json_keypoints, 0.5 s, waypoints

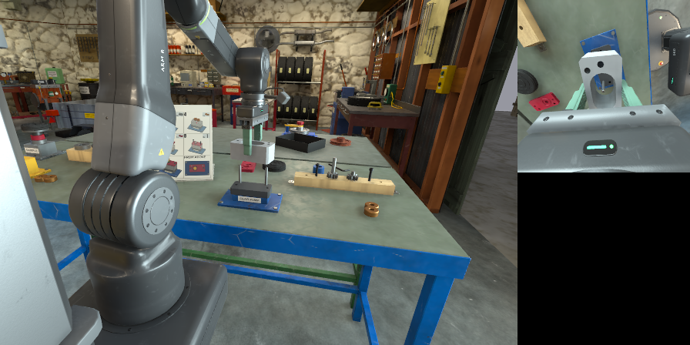R 442 -124 168, 0 0 -100, -97 22 0, 58. Base. Camera -264 -262 367, 92 15 -36, 17 -98 2
{"arm": {"points": [442.0, -124.4, 288.2, 480.0, -133.0, 168.2, 404.2, -115.5, 168.2]}, "base": [0.0, 0.0, 0.000]}

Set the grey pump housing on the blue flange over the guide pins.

{"arm": {"points": [435.2, -125.0, 268.9, 467.8, -125.6, 148.9, 402.2, -123.7, 149.0]}, "base": [0.1, 0.0, 0.000]}
